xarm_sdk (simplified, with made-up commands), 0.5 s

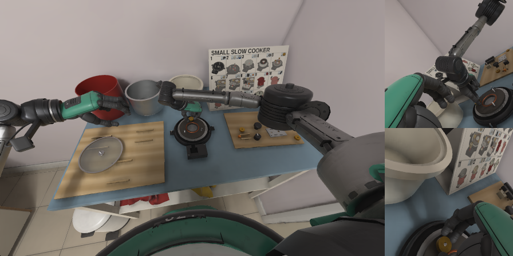R 522 -75 52, 0 0 -100, 44 -90 0, 22, tips 13 30 123, 24 68 125, 5 66 126, -10 43 56, -22 42 50. L 426 175 197, 20 -55 -81, -27 77 -58, 46, tips 15 -16 125, 24 -77 125, 6 -77 125, -10 -40 66, -21 -39 60. Base. Head -9 48. Camera 102 -12 512, 61 -10 -79, -16 -99 1
right.set_servo_cartesian([522.4, -74.7, 51.8, 180.0, 0.1, 25.9])
right.set_gripper_position(195)
right.move_thumb(13.1, 30.0, 123.4)
right.move_index(24.0, 68.4, 125.4)
right.move_middle(5.3, 65.5, 125.6)
right.move_ring(-10.3, 43.3, 56.0)
right.move_little(-22.1, 42.2, 50.5)
left.set_servo_cartesian([426.1, 175.2, 197.4, -144.4, 0.5, -160.6])
left.set_gripper_position(408)
left.move_thumb(14.7, -16.2, 124.6)
left.move_index(23.6, -77.5, 125.4)
left.move_middle(5.9, -77.2, 125.1)
left.move_ring(-9.7, -40.2, 66.0)
left.move_little(-21.4, -39.4, 59.5)
base.move(0.0, 0.0, 0.0)
head.move(-9.0, 48.5)

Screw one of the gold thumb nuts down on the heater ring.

right.set_servo_cartesian([521.4, -77.4, 50.5, 180.1, 0.0, 88.4])
right.set_gripper_position(218)
right.move_thumb(12.9, 28.4, 123.4)
right.move_index(24.0, 68.0, 125.3)
right.move_middle(5.2, 65.5, 124.5)
right.move_ring(-10.7, 42.8, 55.8)
right.move_little(-21.7, 42.2, 50.4)
left.set_servo_cartesian([426.2, 174.8, 197.5, -144.5, 0.5, -160.6])
left.move_thumb(15.0, -16.0, 124.6)
left.move_index(23.6, -76.7, 125.4)
left.move_middle(5.9, -76.4, 125.1)
left.move_ring(-9.7, -40.2, 65.7)
left.move_little(-21.2, -39.5, 59.6)
base.move(0.1, 0.0, 0.0)
